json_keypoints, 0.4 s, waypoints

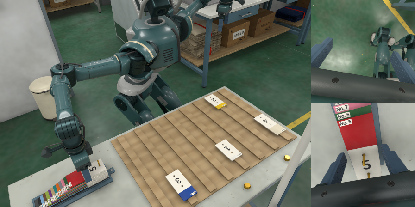R 118 -703 874, -1 -1 -100, -87 49 0, 66. L 273 359 1014, 1 1 -100, 1 -100 -1, 110. Base. Camera 609 -1002 1570, -40 66 -63, 88 48 -6
{"right": {"points": [119.4, -701.6, 993.5, 155.5, -724.2, 873.3, 80.2, -682.1, 873.7]}, "left": {"points": [272.8, 358.2, 1133.9, 273.9, 294.1, 1013.4, 272.9, 424.1, 1014.3]}, "base": [0.0, 0.0, 0.000]}

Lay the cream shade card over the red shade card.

{"right": {"points": [138.0, -681.4, 1037.1, 173.6, -704.7, 916.9, 98.5, -662.3, 917.4]}, "left": {"points": [273.6, 359.1, 1133.6, 273.7, 294.2, 1013.5, 273.7, 424.2, 1013.6]}, "base": [0.3, 0.1, 0.000]}
